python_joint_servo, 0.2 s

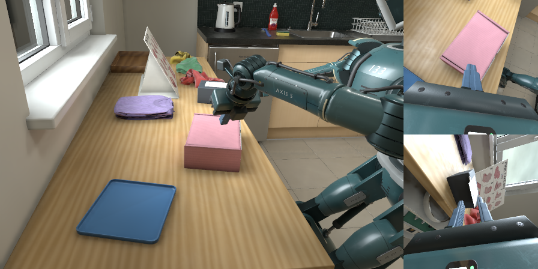R joints 114 114 -135 123 -29 -18 12, 439 -470 80, 98 -5 -18, 18 -1 98, 30. L joints 106 52 -99 101 115 -56 -24, 512 128 161, 23 -58 -78, -93 -38 1, 0. Torso joints 259. Base. Camera 521 907 488, 6 -90 -43, -100 -8 4
right.servo_j([1.985, 1.998, -2.355, 2.152, -0.513, -0.315, 0.205])
right.gripper.move(0.030)
left.servo_j([1.854, 0.902, -1.726, 1.758, 2.015, -0.975, -0.412])
left.gripper.move(0.000)
torso.move(0.259)
base.move(0.000, 0.000, 0.000)

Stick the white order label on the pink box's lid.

right.servo_j([2.032, 1.943, -2.404, 2.114, -0.519, -0.335, 0.233])
